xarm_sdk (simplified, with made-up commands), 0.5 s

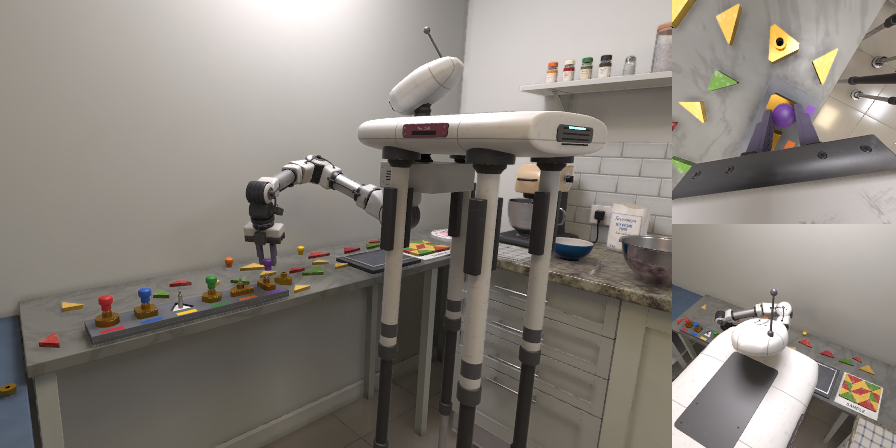R 429 378 968, 16 -20 -97, -78 -63 0, 29. Base. Camera -644 982 1320, 76 -62 -19, -63 -78 2
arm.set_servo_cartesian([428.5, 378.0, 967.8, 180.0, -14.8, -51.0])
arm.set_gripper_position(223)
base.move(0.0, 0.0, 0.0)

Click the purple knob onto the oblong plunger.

arm.set_servo_cartesian([429.0, 383.4, 950.9, 180.0, -14.8, -51.0])
arm.set_gripper_position(1)
